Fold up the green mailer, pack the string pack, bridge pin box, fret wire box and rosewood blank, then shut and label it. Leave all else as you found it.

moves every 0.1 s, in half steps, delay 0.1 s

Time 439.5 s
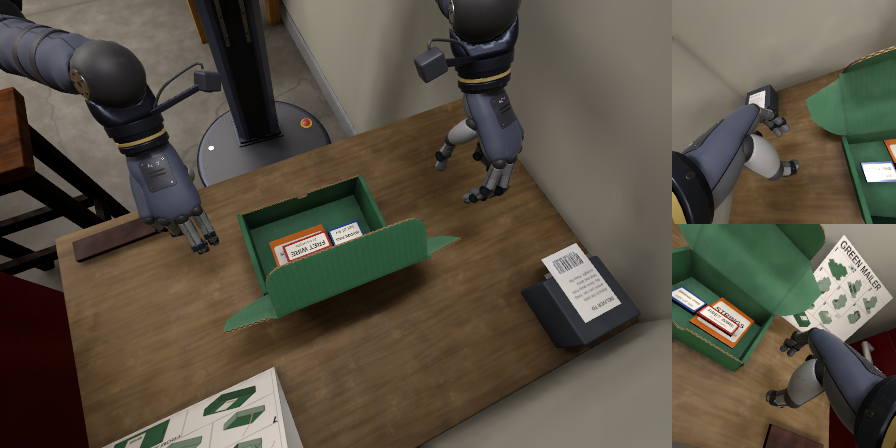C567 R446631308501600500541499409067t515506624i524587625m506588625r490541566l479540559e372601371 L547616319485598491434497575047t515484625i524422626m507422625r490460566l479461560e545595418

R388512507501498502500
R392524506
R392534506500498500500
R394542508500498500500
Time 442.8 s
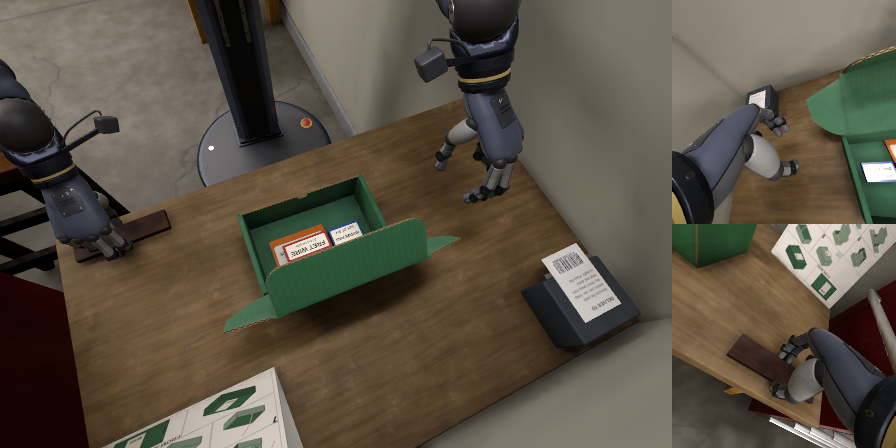C567 R406658310500600500544500410037t515519624i524572626m506572625r490541565l479540559e341592390 L547616319485598491434497575047t515484625i524422626m507422625r490460566l479461560e545595418

Rt501514497i499491498m500493498r500500497
Rl501501498
Rt501513498r500500497l500500498
Rl500500498
hold
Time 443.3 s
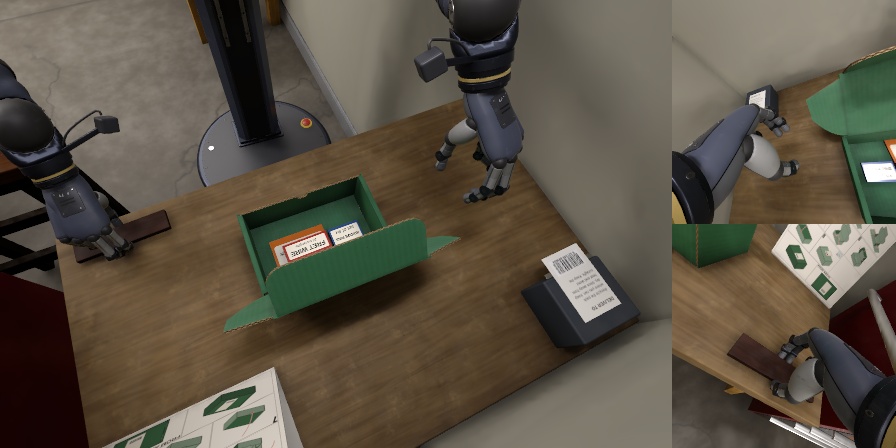C567 R406658311500600500544500410035t515521624i523571625m506571625r490540560l479540555e341592390 L547616319485598491434497575047t515484625i524422626m507422625r490460566l479461560e545595418

Rr500501497l500501498
hold
hold
Rr500501498l500501498
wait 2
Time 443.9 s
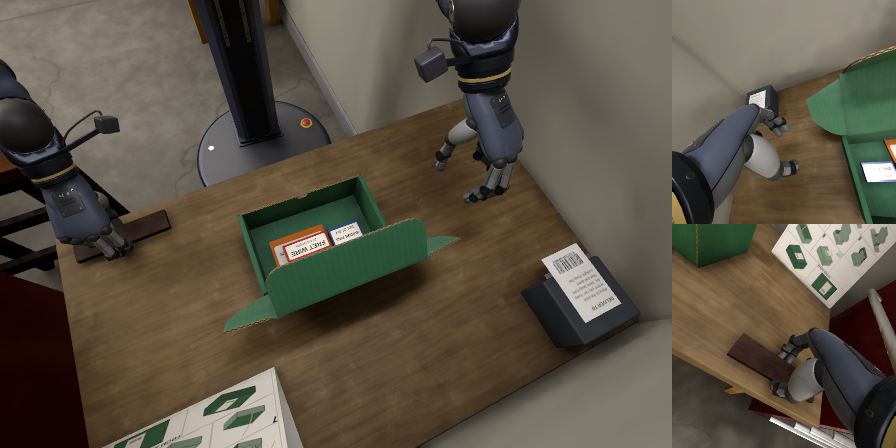C567 R406658311500600500544500410035t515521624i523571625m506571625r490542557l478541551e341592390 L547616319485598491434497575047t515484625i524422626m507422625r490460566l479461560e545595418

Rr499502499
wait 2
R500496500
R500490500
R500482500
R500474500
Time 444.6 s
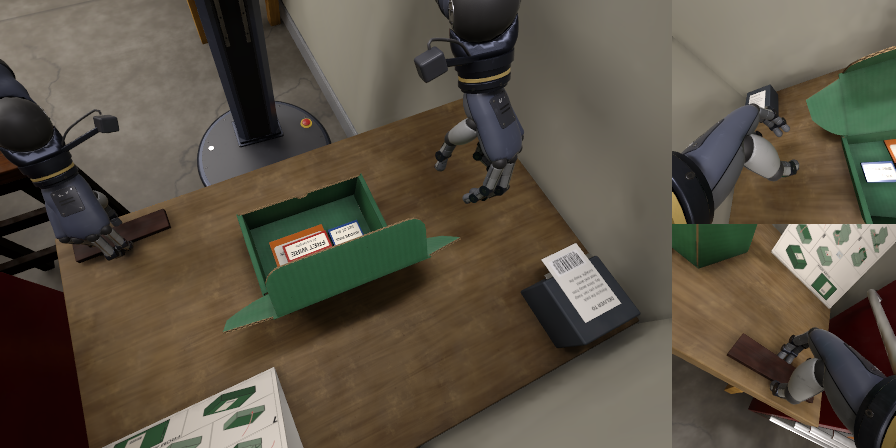C567 R405657311500600500544500410035t515520624i523571625m506571625r490543556l478542551e341592390 L547616319485598491434497575047t515484625i524422626m507422625r490460566l479461560e545595418

R500464500
R500452500
R500440500
R502436499
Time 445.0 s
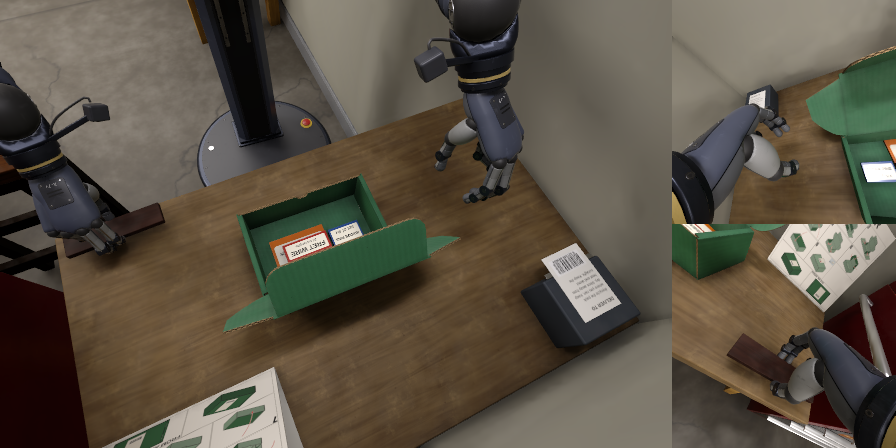C567 R405650311500600500544500410035t515520624i523571625m506571625r490543556l478542551e339589389 L547616319485598491434497575047t515484625i524422626m507422625r490460566l479461560e545595418

R500456500
R500484500
hold
hold
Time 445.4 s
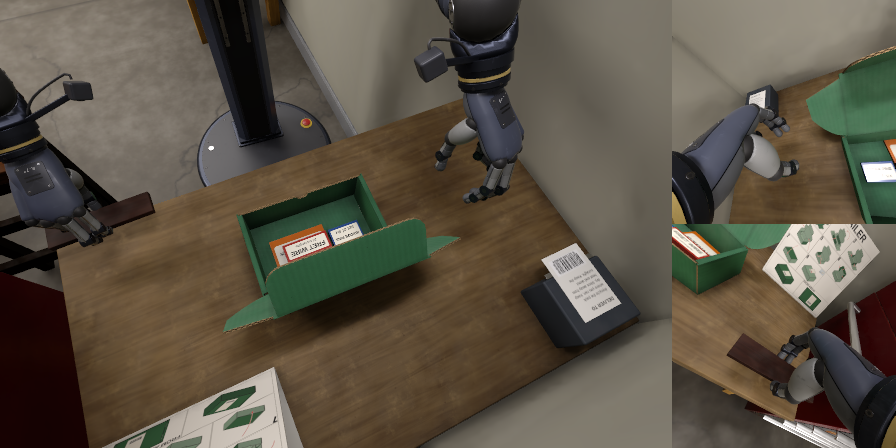C567 R405641311500600500544500410035t515520624i523571625m506571625r490543556l478542551e336586388 L547616319485598491434497575047t515484625i524422626m507422625r490460566l479461560e545595418

hold
R539480500
R578460497500502500500
R595456497
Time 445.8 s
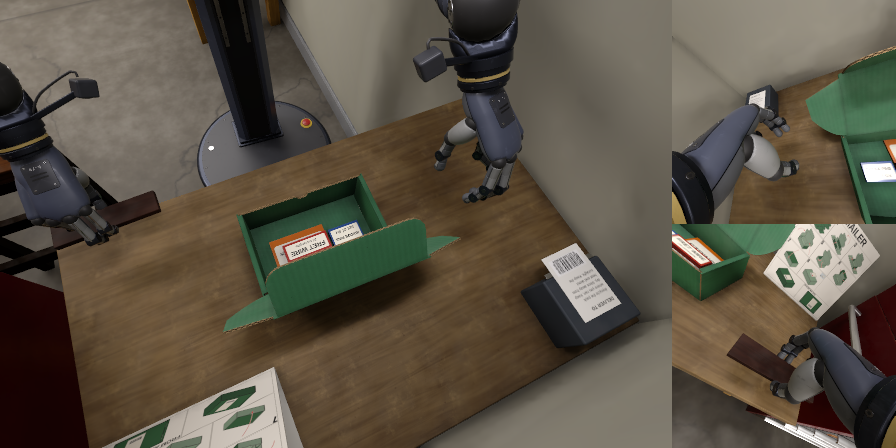C567 R411638311500600500544500410035t515520624i523571625m506571625r490543556l478542551e338587386 L547615319485598491434497575047t515484625i524422626m507422625r490460566l479461560e545595418

R595464497500502500500
R594476498500502500500
R595486497500502500500
R604494496500504500500
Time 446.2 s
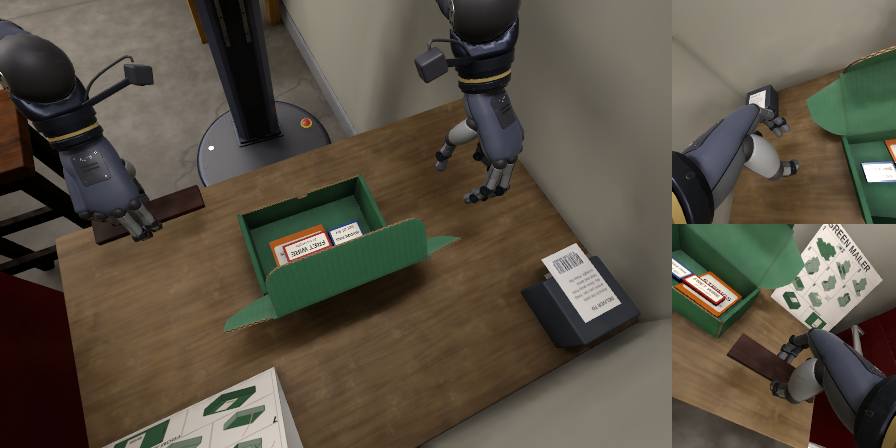C567 R431631310500600500542500409035t515520624i523571625m506571625r490543556l478542551e353596378 L547616319485598491434497575047t515484625i524422626m507422625r490460566l479461560e545595418

R614498496
R624502497t502515497i500493499
R629502496498502501500e612510469
R626502496
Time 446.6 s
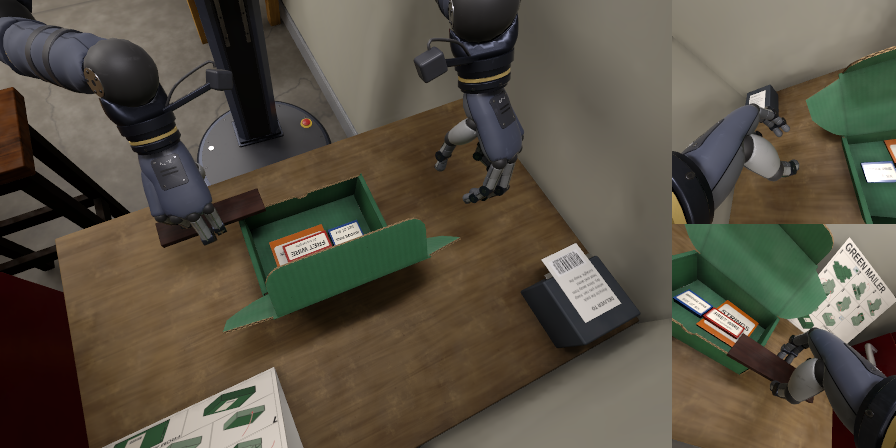C567 R457632309500600501540501409035t515521624i524571625m507571625r490543556l478542551e376602371 L547616319485598491434497575047t515484625i524422626m507422625r490460566l479461560e545595418

R623502495499502498500
R614502496499502498500
R604502496499502498500
R585504497499502498500
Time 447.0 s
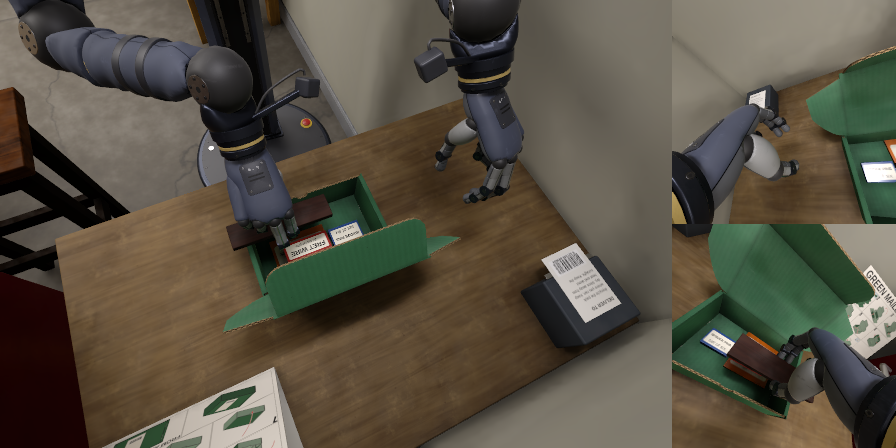C567 R483632308499600500539501408035t515521624i524571625m507571625r490543556l478542551e400601366 L547616319485598491434497575047t515484625i524422626m507422625r490460566l479461560e545595418

R567506498
R540508499500502500500
R519512499
R506526498
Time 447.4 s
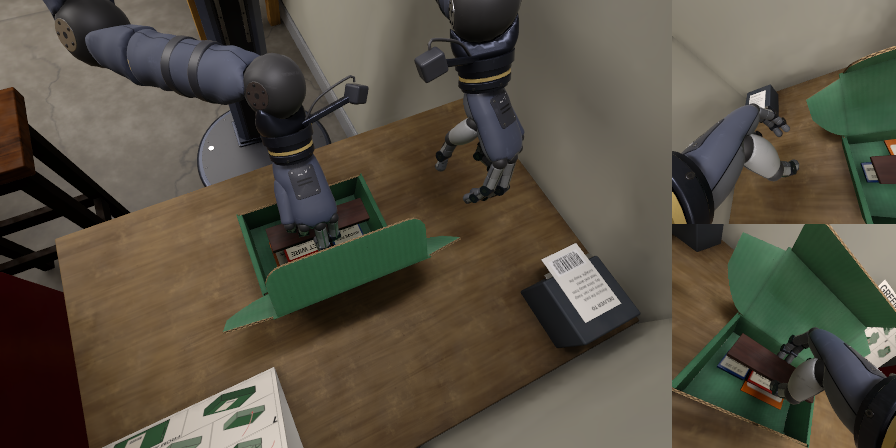C567 R496634307499600501538501407035t516521624i524571625m507571625r490543556l478542551e414598366 L548616319485598491434497575047t515484625i524422626m507422625r490460566l479461560e545595418

R500542500
R498552501
R498552501
R500544500
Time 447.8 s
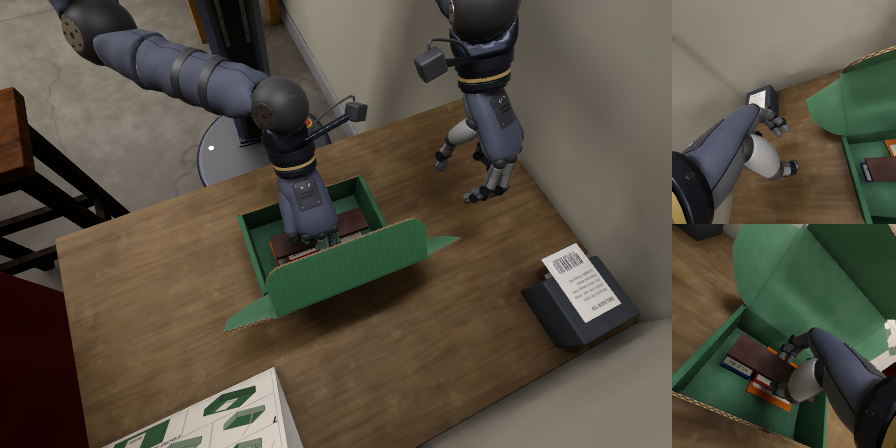C567 R496643307499600501538501407035t516521624i524571625m507571625r490543556l478542551e415599368 L547616319485598491434497575047t515484625i524422626m507422625r490460566l479461560e545595418

R500534500e498502501
R500528500e498500501
R497522499t501511498i499494499m499495499
R499516503t500504500i500498500m500498500
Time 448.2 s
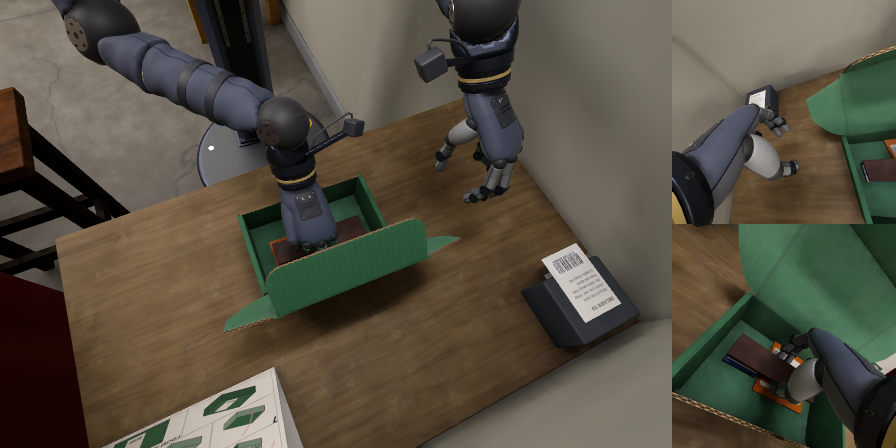C567 R496651307500600500538501407035t516521624i524571625m507571625r490543556l478542551e416600369 L547616319485598491434497575047t515484625i524422626m507422625r490460566l479461560e545595418

R501508502t500499500i500501500m500501500 L500500500
R500504500t500498500i500502500m500502500
Rt500497500i500504500m500504500
Rt500496500i500505500m500504500
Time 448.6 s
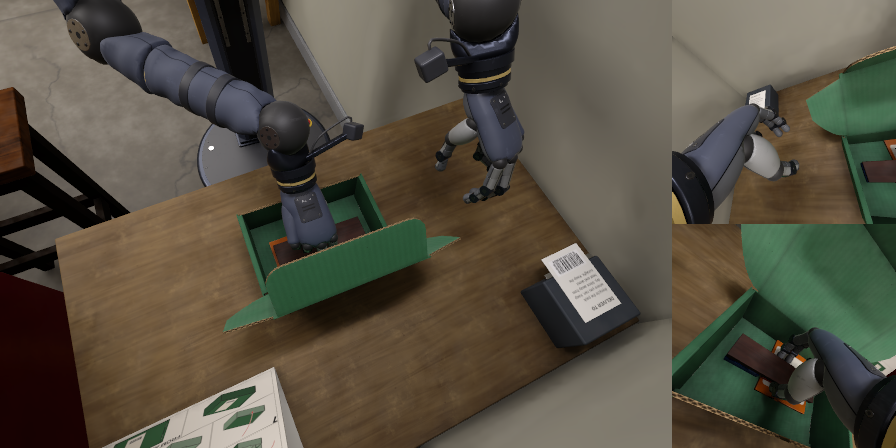C567 R496652307500600500538500407040t515518625i524573626m506573625r490543556l478542551e416600369 L547616319485598491434497575047t515484625i524422626m507422625r490460566l479461560e545595418

Ri500505500m500504500r500498504l500498504
Rt500499500l500499503
R500498500r500498507l501498506
R500494500m500501500l501499503
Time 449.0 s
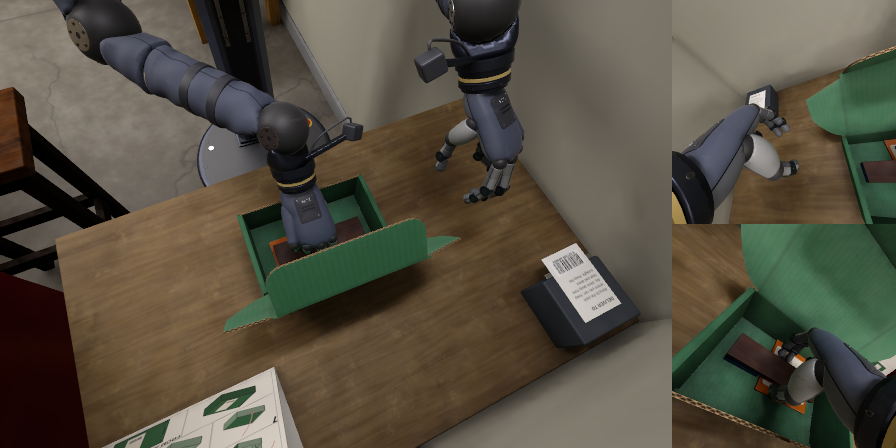C567 R496652307500600500538500407047t515515625i524578626m506577625r490541559l478540554e416600369 L547616319485598491434497575047t515484625i524422626m507422625r490460566l479461560e545595418

R500488500r500500502l500500502
R500476500r500500502l500500502
R500466500r500500502l501499502
R500460500l501499503
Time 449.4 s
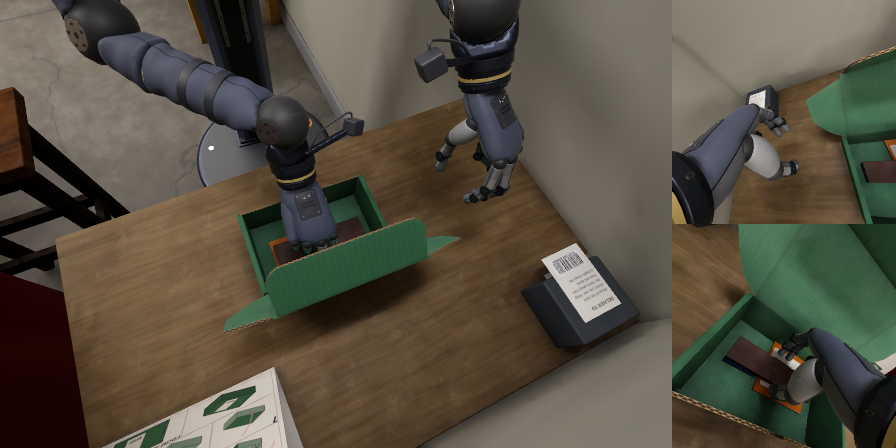C567 R496649307500600500538500407047t515516625i524578626m506578625r490541563l478540557e416600369 L547616319485598491434497575047t515484625i524422626m507422625r490460566l479461560e545595418

R500458500r500500502
R500456500
R500454500r500499501
R497454499
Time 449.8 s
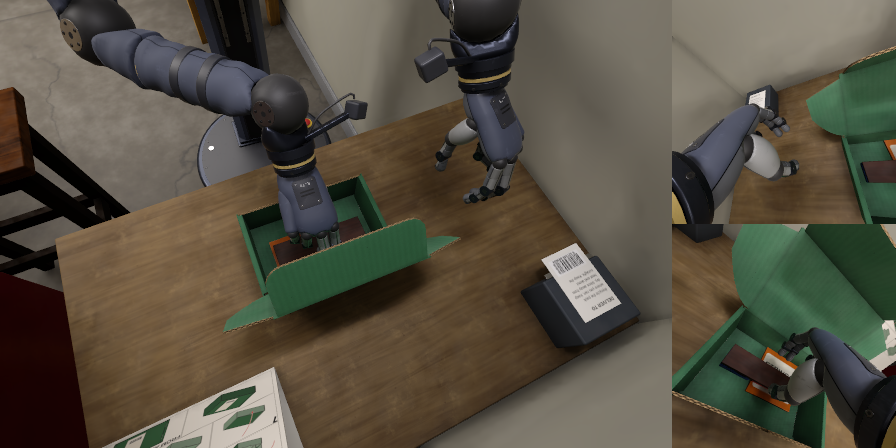C567 R496639307500600500538500407047t515516625i524578626m506578625r490541566l479539560e415599367 L547616319485598491434497575047t515484625i524422626m507422625r490460566l479461560e545595418

R489456495501500497500
R460458481503504491500
R425458465505508487500e430500480
R395462451508510480500e404496477
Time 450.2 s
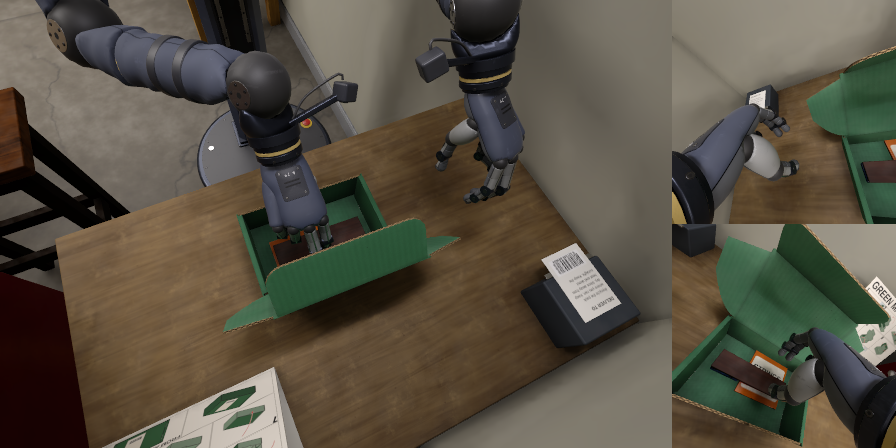C567 R491630305504600501536500407047t515516625i524578626m506578625r490540566l479539560e412598365 L548616319485598491434497575047t515484625i524422626m507422625r490460566l479461560e545595418

R383464443509512477500e399496484
R390468442509512477500
R408470447505512479500
R422474450505514482500
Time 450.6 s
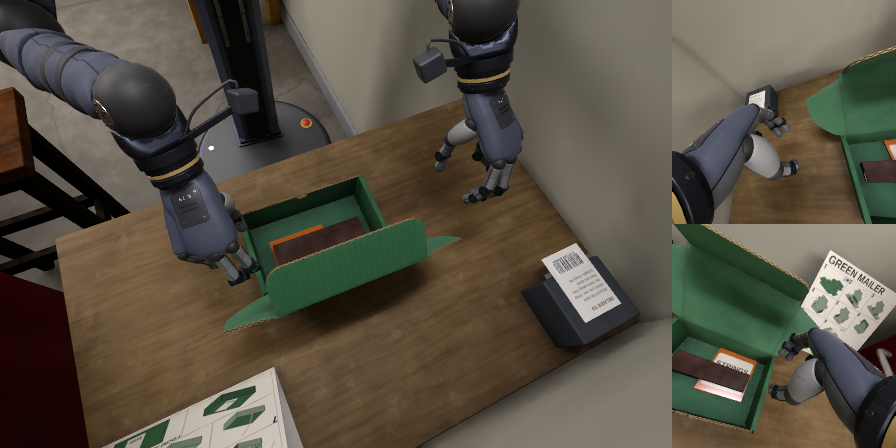C567 R467622293521598506527500404047t515516625i524578626m506578625r490540566l479539560e392597362 L547616319485598491434497575047t515484625i524422626m507422625r490460566l479461560e545595418

R429476450505516482500
R432480447505518482500
R440484452503518483500
R463490472
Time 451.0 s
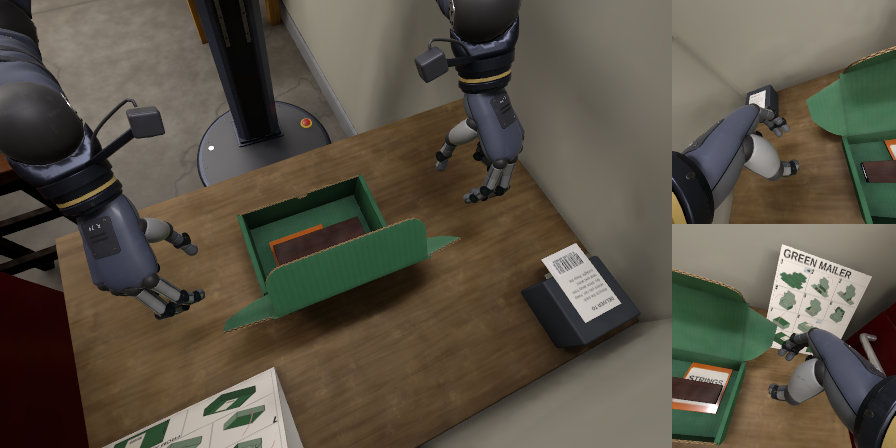C567 R453617281535594506515500401047t515516625i524578626m506578625r490540566l479539560e382596362 L547616319485598491434497575047t515484625i524422626m507422625r490460566l479461560e545595418

hold
hold
R503500501
hold
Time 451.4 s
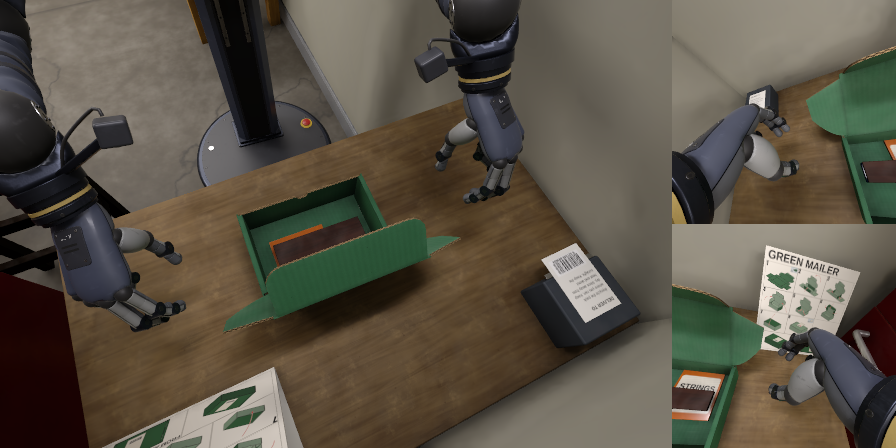C567 R450616279537593505513500401047t515516625i524578626m506578625r490540566l479539560e380595362 L547616319485598491434497575047t515484625i524422626m507422625r490460566l479461560e545595418

hold
R500498500e498504497 L500498500e506504498
Re497512492 Le508510494
Re499518491 Le506516491
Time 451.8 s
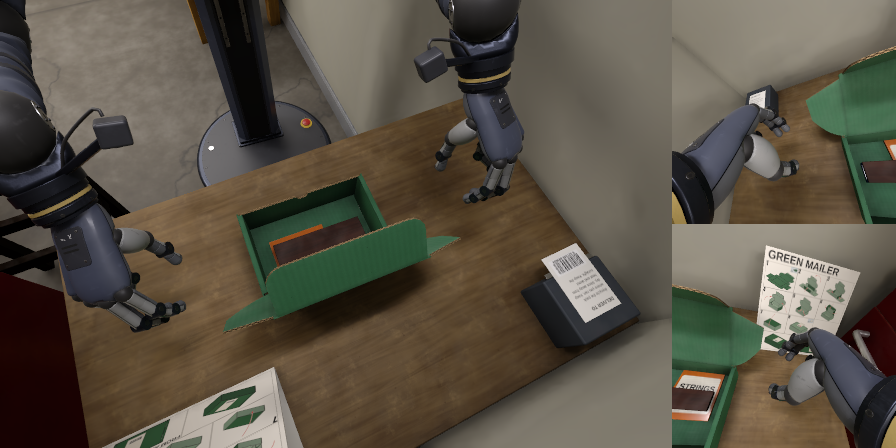C567 R450616279537593505513500401047t515516625i524578626m506578625r490540566l479539560e380596361 L547615319485598491434497575047t515484625i524422626m507422625r490460566l479461560e545595418

Re500520490 L500498500e505520489
Re500522490 Le505522489
Re502526489 Le505524487
Re501526487 Le505526487
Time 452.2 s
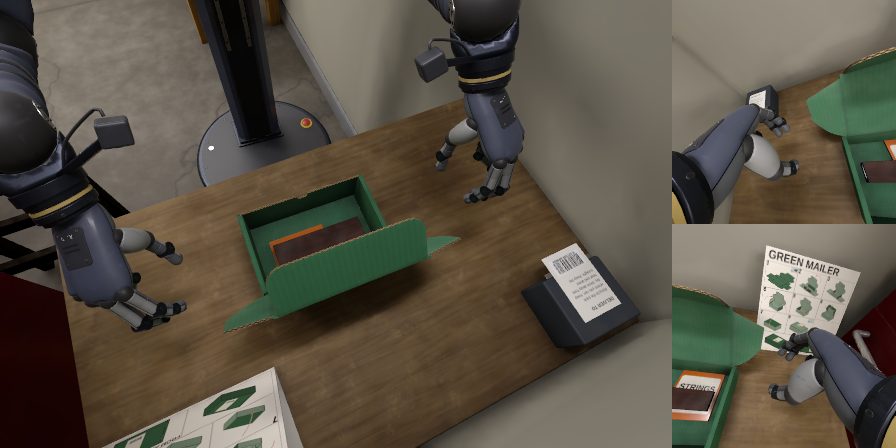C567 R450616279537593505513500401047t515516625i524578626m506578625r490540566l479539560e380600359 L547615319485598491434497575047t515484625i524422626m507422625r490460566l479461560e546599416

Re503526486 Le504526485
Re503526486 Le504524485
Re503526486 Le504524485
Re503524486 Le505522487
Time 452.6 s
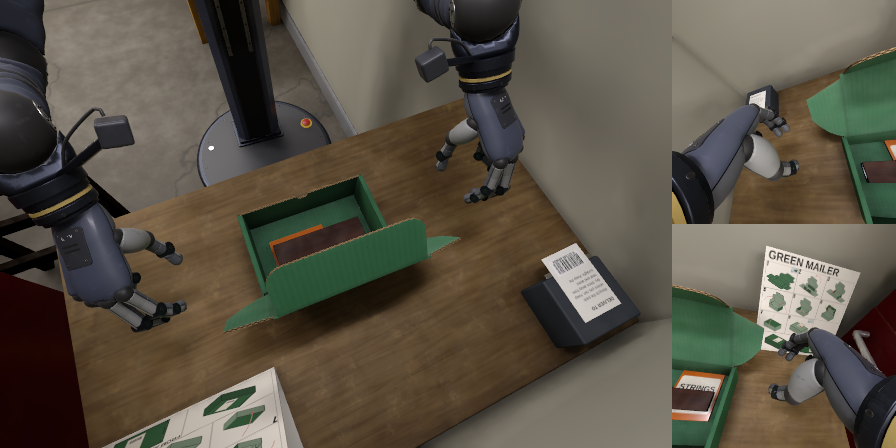C567 R450616279537593505513500401047t515516625i524578626m506578625r490540566l479539560e381606356 L548615319485598491434497575047t515484625i524422626m507422625r490460566l479461560e547605413

Re502520489 L498500501e504518488
R498500501e502516492 L500500500e503514491
Re503512493 L500502500e502512492
R500502500 Le501508494
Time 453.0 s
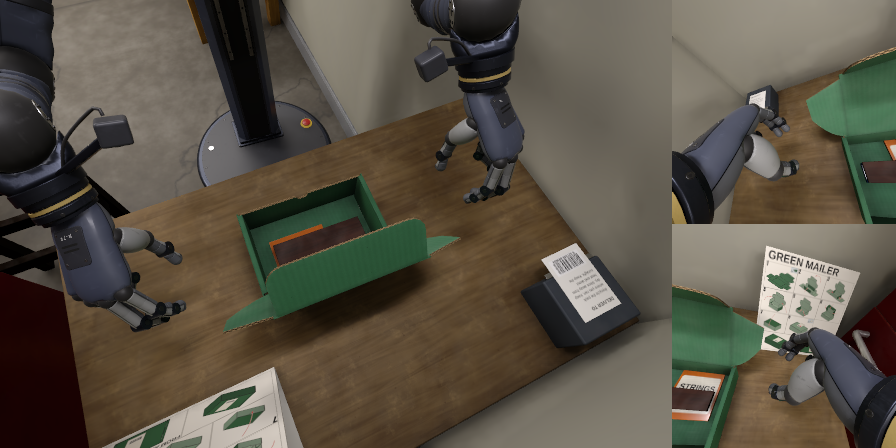C567 R450616279537593505513500401047t515516625i524578626m506578625r490540566l479539560e381610354 L547615319485598491434497575047t515484625i524422626m507422625r490460566l479461560e548609411

hold
hold
hold
hold
R502500472507494485500 L517500479489508520500
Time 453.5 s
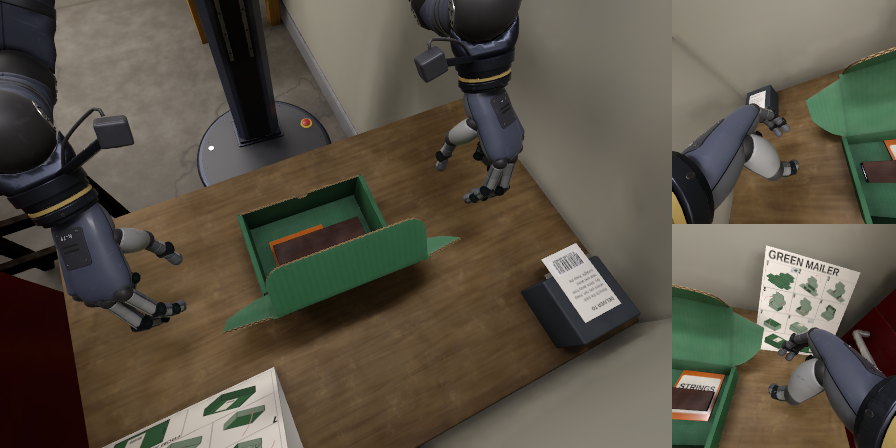C567 R450616279537593505513500401047t515516625i524578626m506578625r490540566l479539560e382611353 L547615319485598491434497575047t515484625i524422626m507422625r490460566l479461560e548610410

R505498443515486473500 L532500458480516538500
R506498435518484470500 L536500453479518544500
R511500442517484471500 L530500452479516544500
R512498450516486474500 L524500457481514540500
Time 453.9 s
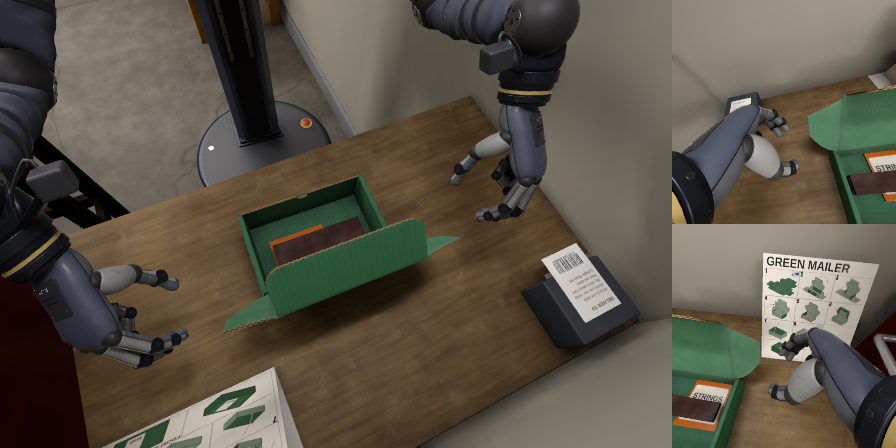C567 R452616269551584519523508403047t515516625i524578626m506578625r490540566l479539560e385607349 L552615311459589483444490582047t515484625i524422626m507422625r490460566l479461560e549610410

R513498459514488478500 L517500461483514536500
R514500468514490481500 L513500466487512531500
R519500475513492484500 L511502470491510526500
R519500482511494488500 L509502477495506521500
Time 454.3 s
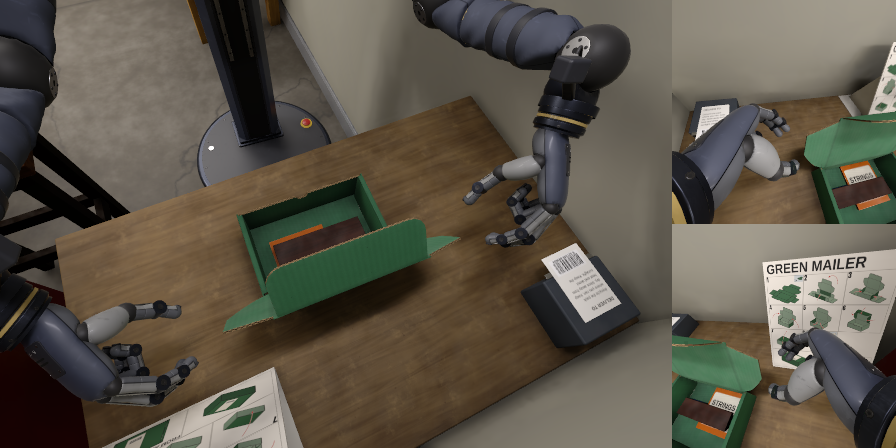C567 R455615261562571533534514407047t515516625i524578626m506578625r490540566l479539560e394597343 L555615302436574480456486589047t515484625i524422626m507422625r490460566l479461560e548605405

R520500491509496492500 L502502482500504517500
R524504500508498494500 L491504487504504512500
R528508510509500499500 L482508491507502510500
R535516522509500503500 L465516492510500508500
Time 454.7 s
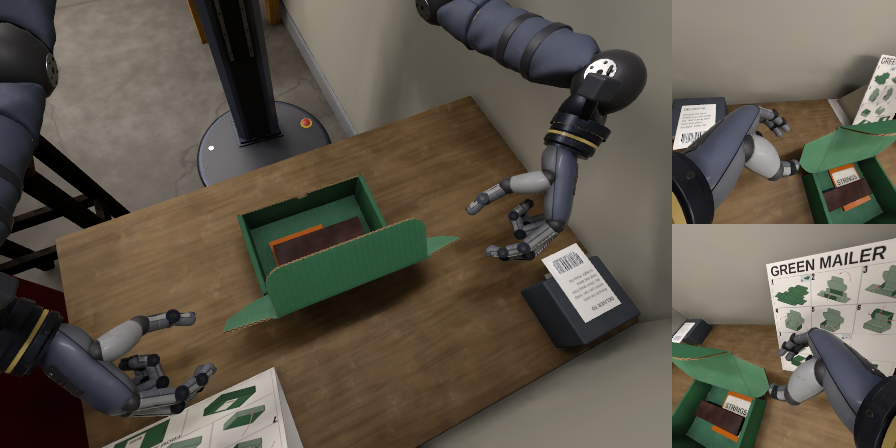C567 R460616260565565540537519409047t515516625i524578626m506578625r490540566l479539560e400589339 L554615299426565483461481590047t515484625i524422626m507422625r490460566l479461560e547600400

R539520529512500506500 L453520491512500504500
R537520528512500506500 L451520492511500502500
R529516524512500506500t500501500i499499500 L459516494511500502500t500499500i499501500m500501500
R517510515509500506500t500506500i499497500m500498500 L473510497509500503500t500494499i499503499m500503499l500500499
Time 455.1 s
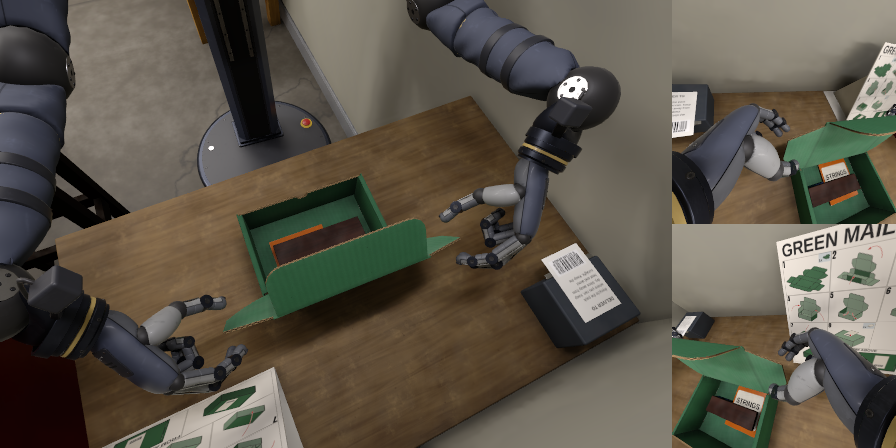C567 R468620266562564546536528411047t515516625i524578626m506578625r490540566l479539560e404591341 L545619297424564488462472588047t515484625i524422626m507422625r490460566l479461560e543601397

R506504505507500503500t500504500i500496500m500497500 L492504498507498503500t500496500i500504500m500504500l500499500
R503500501506500501500t500501500i500499500m500499500 L499502498506500501500i500502500m500502500
R502500499504500502500t500505499i500496499m500497499r500500499l500501499 L499502498506500501500t501493499i500504500m500504500r500500498l500500498
R500500500504500502500t500503500i500496500m500497500r501500500l500501500 L498500501504500502500t500499500i500502500m500502500r499500500l501500500
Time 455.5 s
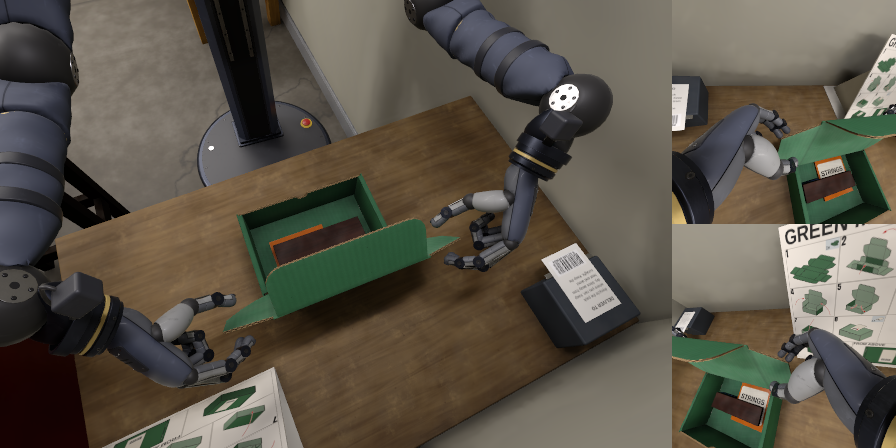C567 R470620267561563549536534413041t515519625i524575626m506576625r490540566l479539560e406590340 L542620297423563491462466586040t515480625i524425625m507425625r490460566l478460559e542600396

R500500500504500502500t500504500i500495500m500496500 L498502501504500502500t500495499i500503499m500503499r500500499
R500500500504500502500t500503500i500496500m500496501r500500501l500500501 L500500500504500502500t500499500i500503500m500503500r500500501l500500501
Rt500504500i500495500m500496500 Lt500497500i500504500m500505500
R500500500503500501500t500504500i500495500m500495500 L500500500503500501500t500497501
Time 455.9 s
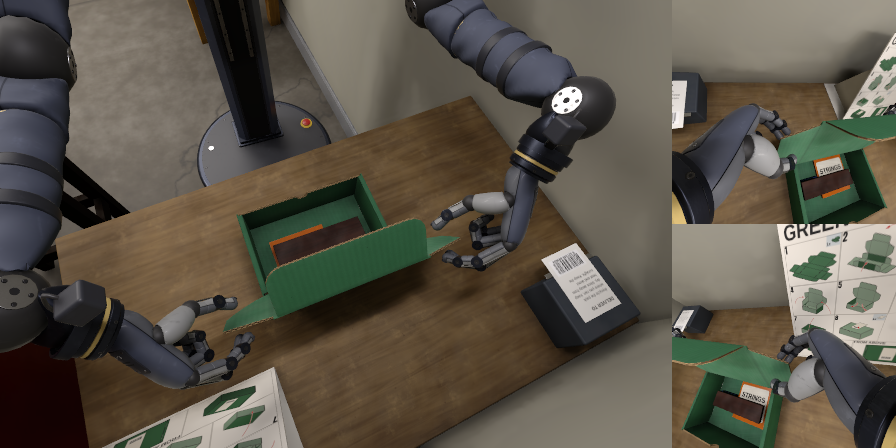C567 R470621267560562551535537414031t515524624i524570625m506571625r490540566l478539560e407587340 L542621297422562493463463585031t515476624i524429625m506429625r490460565l479461559e542598395

Rt500504500i500495500m500495500 Li500504500m500504500
Rt499504500i500495500m500495500 Lt500496500i500504500m500505500
Rt499504500i500495500m500495500 Lt500495499i500504500
Rt500504500i500495500m500495500 Lt500495499i500504500m500505500
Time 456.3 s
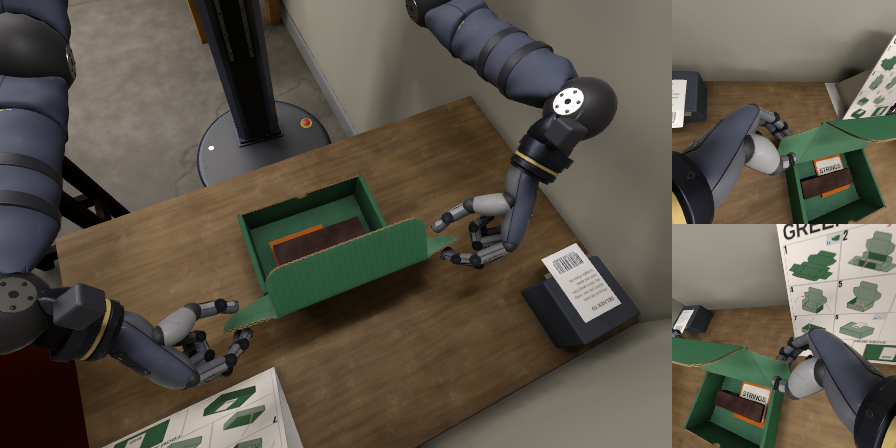C567 R470621267560562551535538414021t515529624i524563625m506565625r490540566l478539560e408586339 L542621297422562494463462585023t515472625i524434625m506435625r490460566l478461559e542597394

Rt500504500i500495500m500495500 Lt500496500i500504500m500505500
Rt500504500i500495500m500495500 Li500504500m500505500
Rt500504500i500495500m500495500 Lt499497500i500505500m500505500
Rt500505500i500494500m500495500 Lt499496500i500505500m500505500
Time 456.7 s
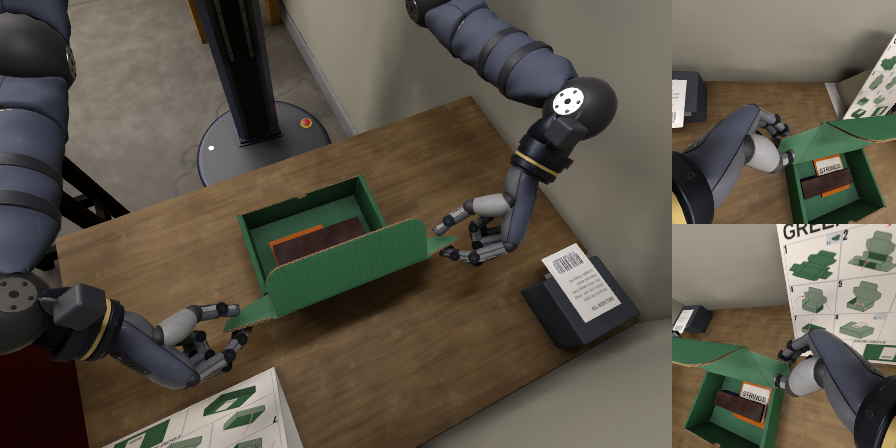C567 R470621267560562551535538414010t515533624i524557626m506559625r490540566l478539560e408586339 L542621297422562494463462585013t516467624i524439625m506441625r490460566l478461559e542597394

Rt500505500i500494500m500495500 Lt500496500i500505500m500505500
Rt500505500m500495500 Lt500496500i500505500m500505500
Rt500503500i500498499m500495500 Lt500496500i500505500m500505500
Rt500506498i499496498m500498499r500500499l501500499 Lt500496500i500505500
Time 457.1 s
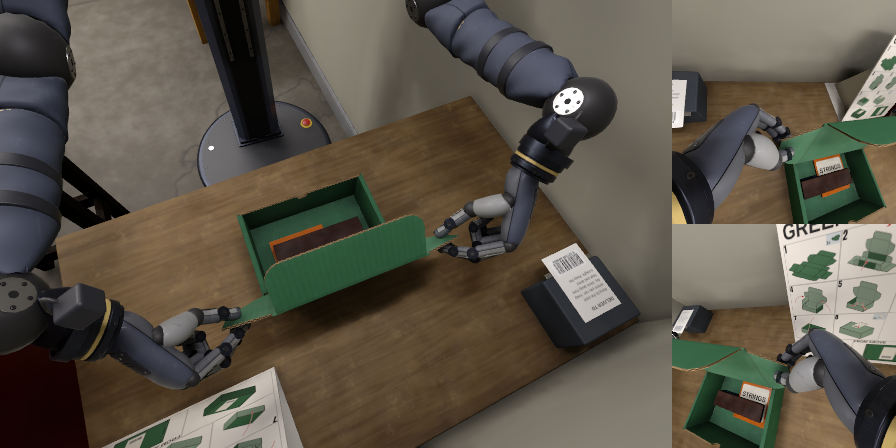C567 R470621267560562551535538414001t515537625i524553626m506553626r490540566l478539560e408586339 L542621297422562494463462585002t515463624i524445625m507446625r490460566l478461559e542597394

Rt501513495i498493497m499496497r500500497l501500497 Lt500499499i500501499m500501499
R500500500498502501500t502518493i497491497m499494496 L500498500500498500500t501492497i499503498m499504497r500500499l501500499
R498498504499512506500r500500497 L498498504502488496500t502486494i498505497m499507496r500500497l501500497
R495496511497524509500i498490496m500493496r500500497l501500498 L494494509503478491500t502483494i498507498m499508496
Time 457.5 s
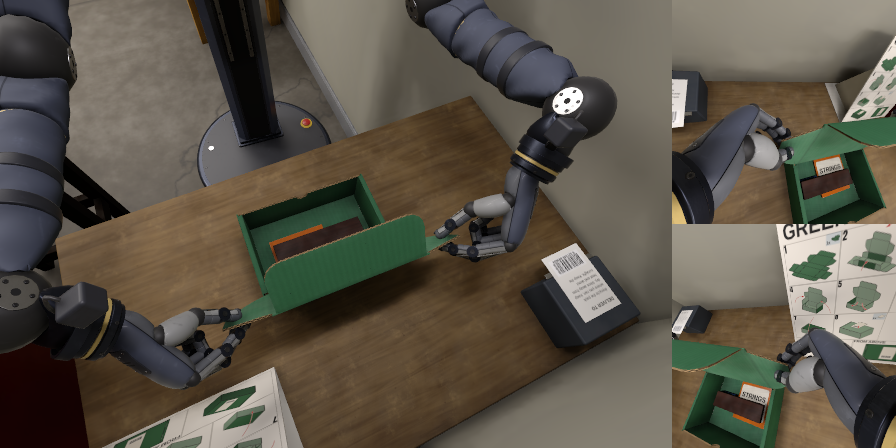C567 R470621267560563550533537413000t515539624i523552626m506553625r490540564l479539557e407587339 L542621297422563492461462584000t515462624i524447625m506447625r490460565l479461559e542598394

R494494516495528511500i498490496l501500498 L494492512504472488500r500500497
R494494519495532511500r500500497l500500498 L493492515504470488500t502485495i499506498r500500497l501500498
R498492521495538513500i497492497r500500497l500500498 L489492515504466488500m499509495l501499498
R500492524493540515500 L485492517504462488500r500500497l500499498
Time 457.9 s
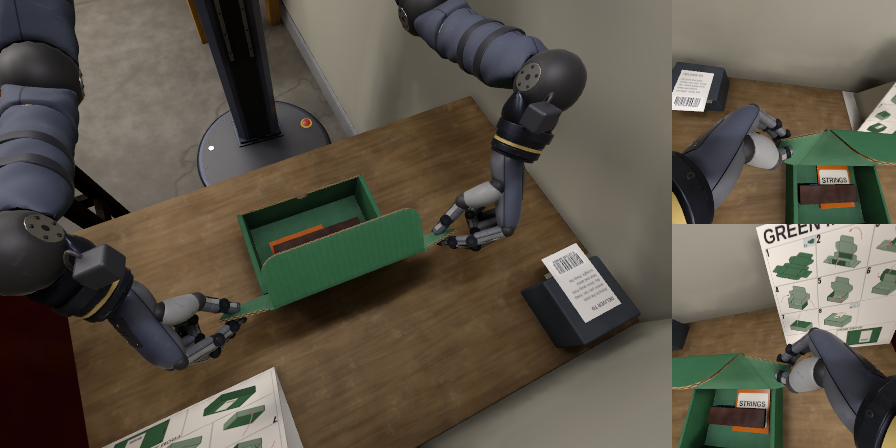C567 R469620270564569533509536407000t515539624i524551625m507553625r490540561l479540555e401600345 L541620299432570478441465572000t514461624i523449625m506447626r490460561l479461556e541606400

R502490528491536511500m499491496r500501497l500501498 L482490520504464488500i499504498m499510495r500500497l500500498
R503490529491530508500 L478490518501470487500
R506490530493526507500 L474492515499474488500r500499498l500499498
R510492529493526507500t505515494m498489494r500501499l500501498e499518513 L470494513500474490500
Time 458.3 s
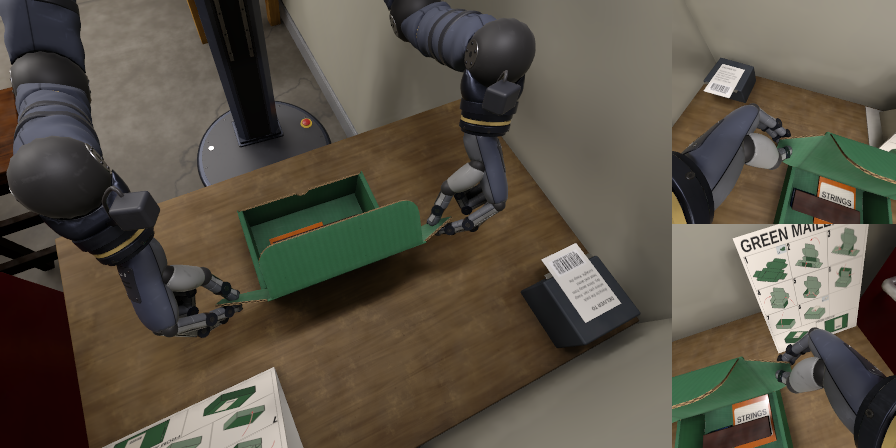C567 R468618274564576511481529406000t513540624i523551626m507555626r490540558l478540553e397608350 L539618303447576463421471554000t513460623i523448625m506445626r491460559l479460553e538613404

R517494532493526507500 L467494513500472490500t504487495i499505498m500512494r499499498e484514501
R518494534492528506500 L464494511500472490500e487508499
R520494532492528506500t505514495i498490496r499501499 L464496511499472491500i498508497m499509495r499499499l500499499e483508497
R522496531492526506500 L464500511498474489500
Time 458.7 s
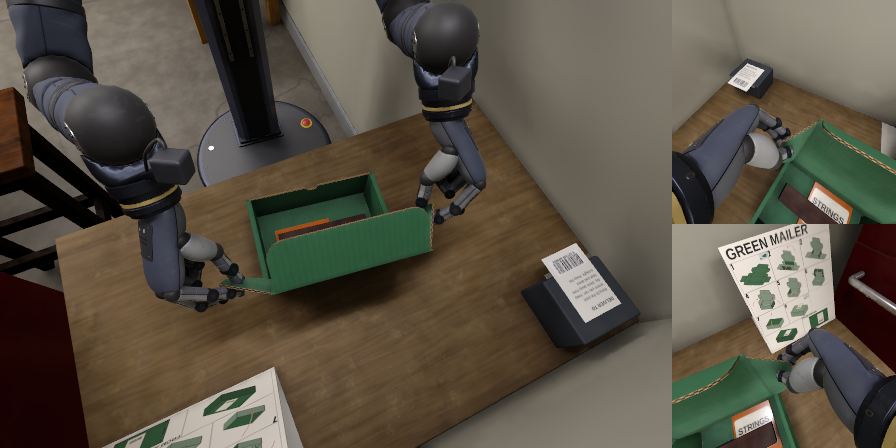C567 R469617280560580493460522411000t513541623i523552626m506554625r490541557l478541551e398613353 L534616305462580453409478535000t516461624i524446625m507449625r490459557l479459552e536616405

R525498529489524502500 L463502506496476491500m499507496r500498499
R527500528488520501500r500502499 L462504505494480492500t500485494m500506497
R525502526488516501500e511502505 L461504503493484493500
R525502526487514499500t503516494m500494497e502498499 L462506505491488494500
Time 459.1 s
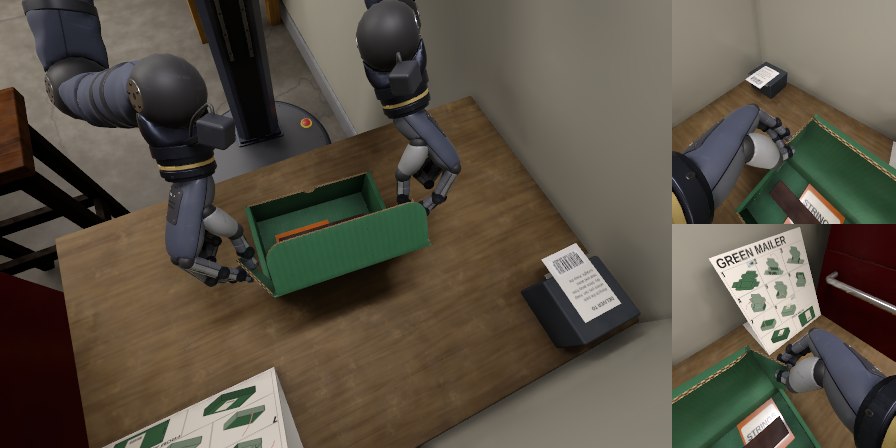C567 R473616285556579475444514418000t516539624i524554626m506551624r490543556l478541551e402616356 L528616307478579443403486518000t518462624i523444626m506449624r490457556l478458551e530619405

R520506525486510497500m500497498e499508506 L465508505488492494500t497485494m500505498
R515510529485506496500e496522519 L468510507486494490500
R506516533480502492500e485538537 L473516517480500489500
R498524536476498490500t499517494m500496499e469546546 L474524525474504491500t495485494
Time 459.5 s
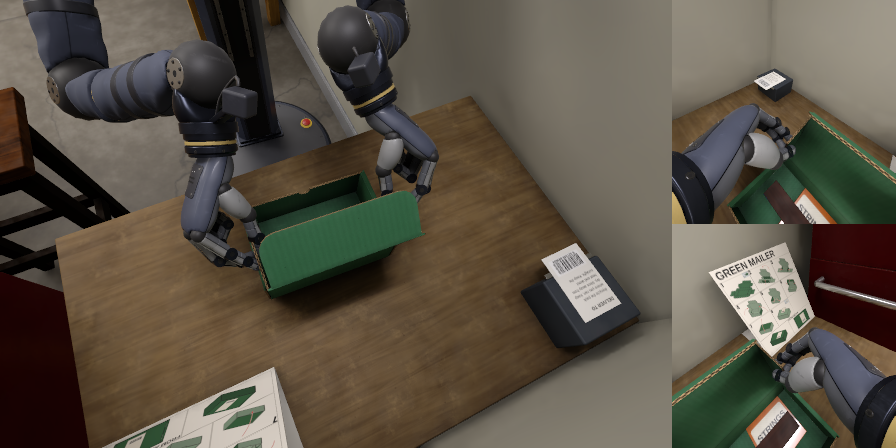C567 R475616290554574460437505423000t519538624i525556627m506551624r490543556l478541551e401618357 L523616309490574434401495510001t519462624i523443626m506448624r490457556l478458551e526622407

R493528536473494489500 L474530530473506492500
R496532532473494489500t497517494 L475534527474506491500
R498536528476496490500 L477536523474506491500t494485494
R500538524477496491500 L479538519476506490500
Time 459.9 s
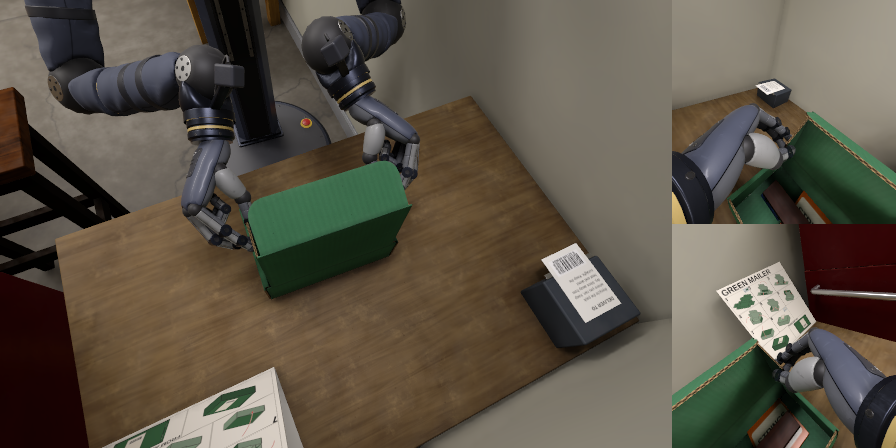C567 R472620297560559446437494423000t518538625i525556627m507551624r490543556l478541551e392627367 L521620316496559419401506510001t518462624i523443626m506448625r490457556l478458551e527630420

R501540523477496491500 L480540516479506490500e507518556
R502542520480496492500 L480540514480506492500e507514549
R503542518481494494500 L481542511482506491500
R501544516481494494500 L481544511483506493500
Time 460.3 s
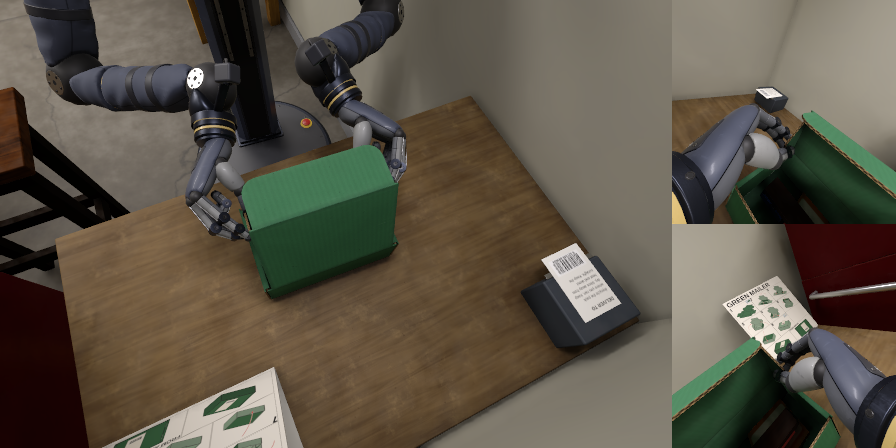C567 R470625302564543436436485425001t517539625i525557627m507552625r490543556l478541551e385632377 L519625321500543410401515508002t517462624i523442626m506447625r490457556l478458551e528635432

R503544515483496493500 L482544510483506493500t495486494
R504544512484496494500e484508523 L486544507484506491500
R504544509482496495500e487504516 L489544505484506491500
R503544508482496495500 L489544502484506491500
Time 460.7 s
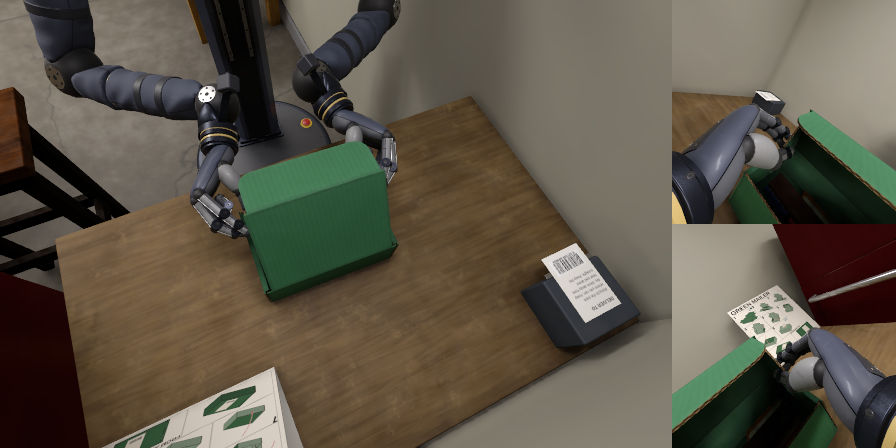C567 R468631305566529431435477428001t516539625i525557627m507553625r490543556l478541551e380635384 L517631324501529404403523505002t516462624i523441626m506447626r490457556l478458551e527637441

R503544505485496496500t498516494i496483494m499495497 L491544501484504491500
R503540505488496496500 L493540500488504494500
L493528497
R507514500499496503500
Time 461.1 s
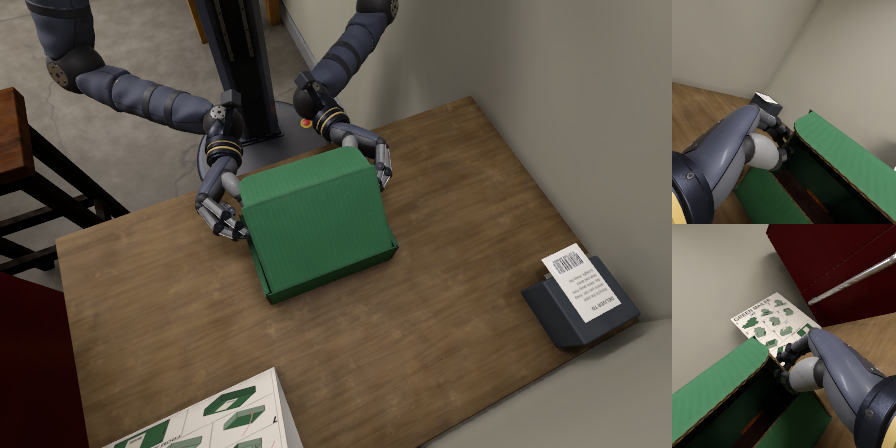C567 R467637306568517428433472431001t516539624i526558628m507553625r490543556l478541551e379636387 L516637326502517401404528503003t515462624i524442626m506447626r490457556l478458551e527638444

L495510493503504498500
hold
hold
R511508498t499510496i496488496m500497498
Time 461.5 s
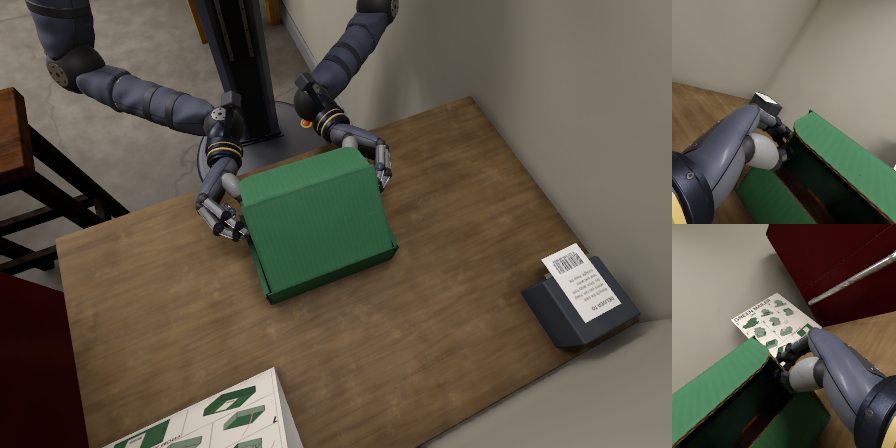C567 R467638306568516428433472431001t516539624i526558628m506553625r490543556l478541551e379636388 L516637326502516401404528503003t515462624i524442626m506447626r490457556l478458551e527638444

R512508496t500502499i499497499m500499499
Rt500499500i500501500m500501500
R511508495t500498500i500502500m500503500
Rt499497500i499501499m500504500 Lt497486495i498513495
